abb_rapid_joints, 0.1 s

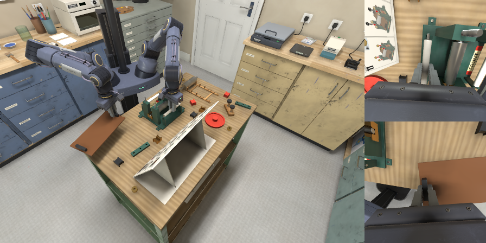R joints 27 43 58 89 -54 82 2, 501 -184 111, 0 0 -100, 63 -78 0, 12. L joints -6 48 14 68 -31 74 -40, 580 116 89, 0 0 -100, -92 -39 0, 15. Torso joints 481. Base. Camera 1230 -195 777, -58 34 -74, 47 88 4
T_ROB_R: MoveAbsJ [27.4,42.7,57.6,89.0,-53.9,81.8,2.1], vmax, fine, tool0;
T_ROB_R: g_MoveTo 11.6;
T_ROB_L: MoveAbsJ [-5.9,48.2,14.2,67.6,-31.2,73.5,-39.8], vmax, fine, tool0;
T_ROB_L: g_MoveTo 14.6;
Set_torso [480.5];
Set_base [0.0,0.0,0.0];

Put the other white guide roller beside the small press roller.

T_ROB_R: MoveAbsJ [27.2,42.5,57.5,89.2,-54.3,81.7,2.4], vmax, fine, tool0;
T_ROB_R: g_MoveTo 0.0;
T_ROB_L: MoveAbsJ [-5.8,48.5,14.1,68.1,-31.3,72.8,-39.6], vmax, fine, tool0;
T_ROB_L: g_MoveTo 7.6;
Set_base [0.0,0.1,0.0];
